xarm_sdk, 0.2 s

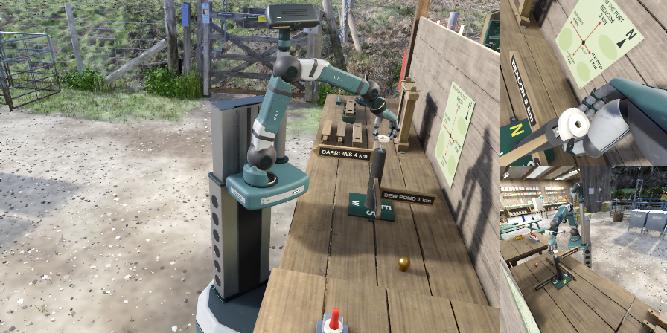R 207 522 356, 1 -1 -100, 28 96 -1, 48, tips 15 12 124, 22 75 125, 4 75 125. Base. Camera 1152 -735 931, -76 47 -44, 53 85 1
arm.set_servo_cartesian([207.1, 522.0, 356.1, -179.7, 0.8, 163.8])
arm.set_gripper_position(429)
arm.move_thumb(15.3, 11.7, 124.4)
arm.move_index(21.6, 75.4, 125.2)
arm.move_middle(4.1, 74.8, 125.3)
base.move(0.0, 0.0, 0.0)

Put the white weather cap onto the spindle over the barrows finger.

arm.set_servo_cartesian([205.7, 525.1, 338.9, -180.1, 1.0, 164.3])
arm.set_gripper_position(297)
arm.move_thumb(16.0, 29.3, 122.4)
arm.move_index(21.2, 64.8, 123.3)
arm.move_middle(4.2, 67.3, 123.4)
